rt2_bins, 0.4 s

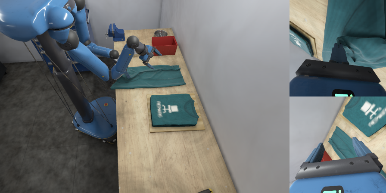R 574 -197 1248, 67 6 -74, -54 -66 -53, 91. L 388 -39 945, 44 -35 -83, -9 90 -43, 2. Base. Camera 371 -1005 1991, 10 58 -81, 99 -13 3

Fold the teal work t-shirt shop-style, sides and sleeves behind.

0 128 128 128 128 128 128 7 127 135 136 130 128 128 255 128 128 128
